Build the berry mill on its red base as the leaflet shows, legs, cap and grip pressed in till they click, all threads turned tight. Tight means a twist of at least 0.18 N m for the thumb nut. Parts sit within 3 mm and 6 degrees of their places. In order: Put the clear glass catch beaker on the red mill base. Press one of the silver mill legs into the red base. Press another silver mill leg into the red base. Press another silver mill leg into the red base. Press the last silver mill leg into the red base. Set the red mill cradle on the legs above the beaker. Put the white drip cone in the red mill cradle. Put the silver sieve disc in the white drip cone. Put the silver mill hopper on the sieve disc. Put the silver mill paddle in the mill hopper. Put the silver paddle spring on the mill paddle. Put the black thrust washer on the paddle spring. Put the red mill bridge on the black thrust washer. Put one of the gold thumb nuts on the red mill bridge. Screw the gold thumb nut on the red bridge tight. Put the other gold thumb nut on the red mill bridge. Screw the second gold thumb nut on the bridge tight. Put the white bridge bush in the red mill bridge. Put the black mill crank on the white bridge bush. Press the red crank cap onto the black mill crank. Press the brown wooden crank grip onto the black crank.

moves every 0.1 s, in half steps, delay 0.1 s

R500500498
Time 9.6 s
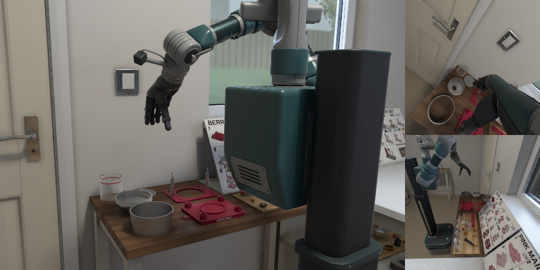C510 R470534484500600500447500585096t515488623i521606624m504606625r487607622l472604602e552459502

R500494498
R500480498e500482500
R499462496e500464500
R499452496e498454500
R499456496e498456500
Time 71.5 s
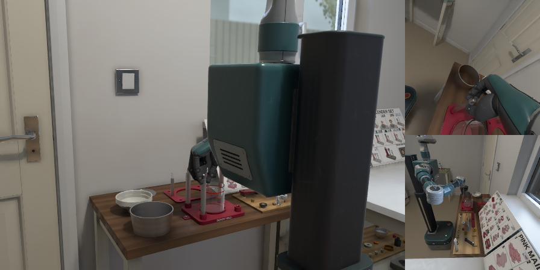C510 R502578497498600497403497475007t515534624i523555626m506556625r490543556l478541551e607529514

R499512496
R499512496
R499514496
R500518498t506525490i491481491m499491496
R500522498
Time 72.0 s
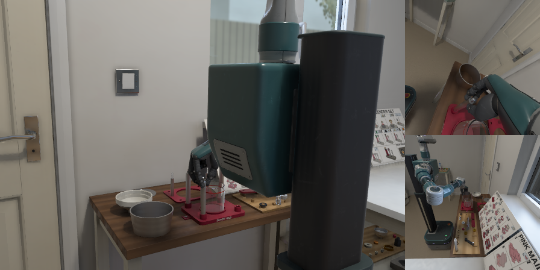C510 R502581497497600497403496475003t513537623i528552625m506556625r490543556l478541551e607530513

R500524500t509523491m499490495
R500524500t506524490i494488495m500488494
hold
hold
R500512500
R500502498e502490502
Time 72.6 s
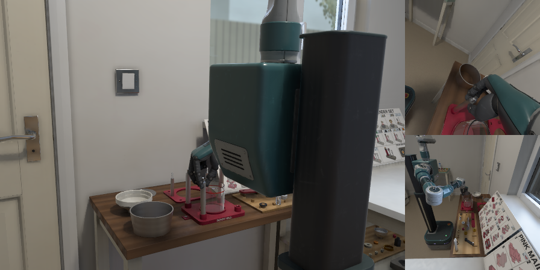C510 R502581497496600497403496475003t511537623i526554626m506556625r490543556l478541551e607531513

R500496498e502488502
R500492498
R498492498
hold
hold
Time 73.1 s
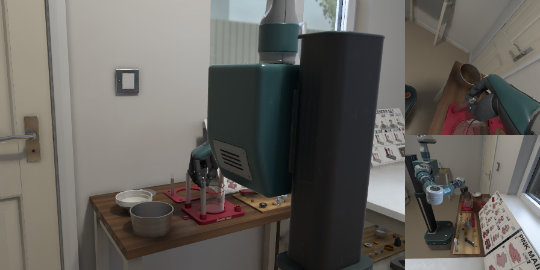C510 R502581497498600497403497475004t512537623i526555626m507557626r490543556l478541551e607529514

Rt503512496i497492497m499493497
Rt500501500i500499500m500499500
Rt500499500i500501500m500501500
Rt500499500i500502500m501502500
Rt501499500i500503500m500503500
Rt501499500i500503500m500503500
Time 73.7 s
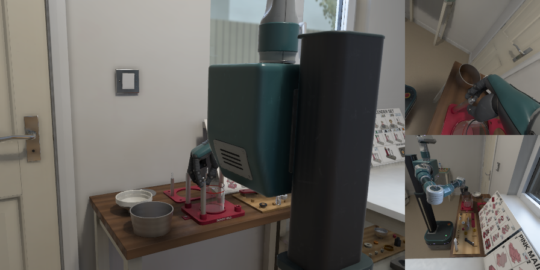C510 R502580497498600497403497475009t511534624i527557627m507559626r490543556l478541551e607529514

Rt502492500i498509499m500508500r500500503l500500502
Rt503488500i498512499m500508499r500499504l500499503
Rt504489500i498508499r500498507l501498506
Rt502496500l501498505
Rt501502500i499500500r500500504l500500503
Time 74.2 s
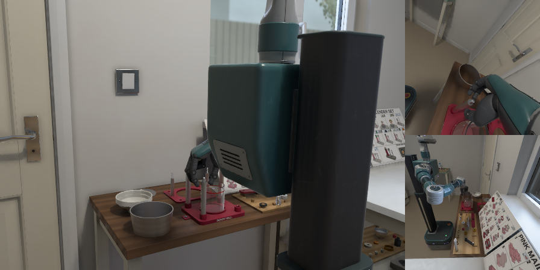C510 R502580497498600497403497475031t515522624i525568626m507568625r490541561l479540555e607529514

Rr500500502l500500502
Rr500500502l500500502
hold
Rr500500502
Rr500499501
R502480498
R504446499
R524430510502500500500
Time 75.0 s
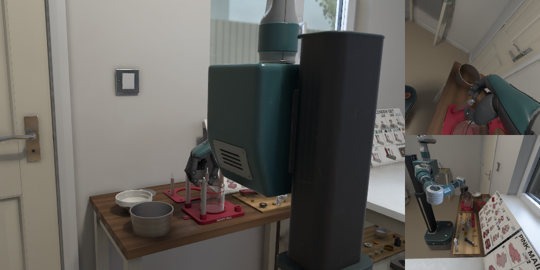C510 R502579497498600497403497475028t515525624i524568626m507568625r490540566l478539559e607528514

R555444526
R583470539
R595488548
R597496549502500498500
R597498549
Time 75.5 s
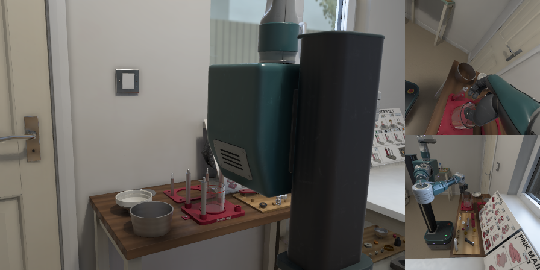C510 R517568504497600497403497475028t515525624i524568626m507568625r490540566l478539559e622522505

R597498547
R597498549
R597500549
R597500549
R597498547502500498500
